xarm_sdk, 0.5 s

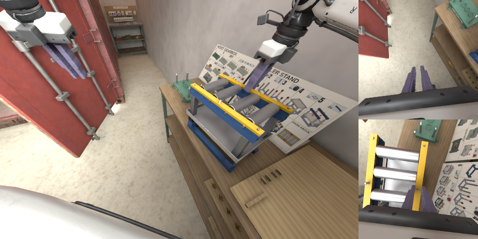R 636 -139 279, 12 12 -98, 73 -68 0, 22. L 445 464 345, 26 15 -96, 31 -95 -7, 16. Base. Head 15 45. Camera 149 21 528, 68 19 -71, 27 -96 0
right.set_servo_cartesian([636.4, -139.0, 279.3, 179.7, -10.0, 47.2])
right.set_gripper_position(145)
left.set_servo_cartesian([445.0, 464.1, 344.9, -176.1, -16.8, 16.7])
left.set_gripper_position(104)
base.move(0.0, 0.0, 0.0)
head.move(15.4, 45.3)

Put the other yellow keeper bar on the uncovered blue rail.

right.set_servo_cartesian([636.8, -139.0, 276.4, 179.7, -10.1, 47.1])
right.set_gripper_position(231)
left.set_servo_cartesian([444.5, 464.3, 345.0, -176.1, -16.8, 16.7])
